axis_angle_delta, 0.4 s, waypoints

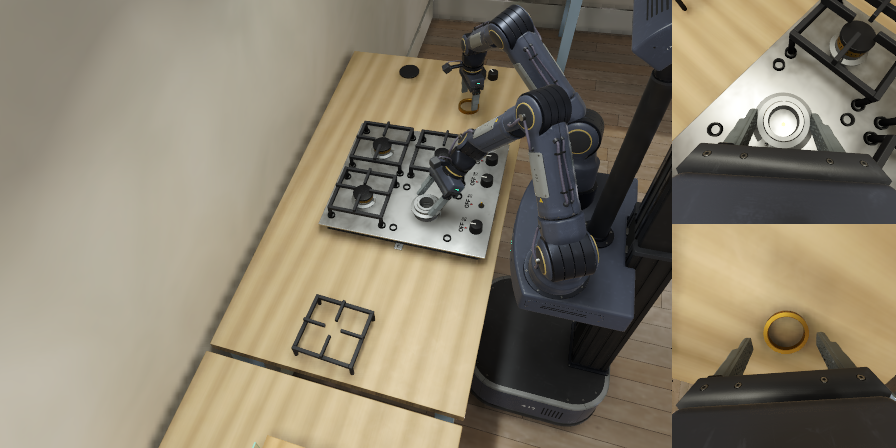R 401 -521 868, 0 0 -100, 50 -87 0, 88. L 432 -5 911, 48 36 -80, 59 -81 -1, 71. Base. Camera 220 990 2180, 28 -54 -80, -94 -32 -12

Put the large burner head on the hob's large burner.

right position: 0.0 -0.5 -3.2; rotation: -0.14 -0.98 -0.14 0.1
left position: 0.0 -0.1 -2.1; rotation: -0.57 -0.82 -0.05 0.5; gripper: 5.6
base: 0.0 0.0 0.0
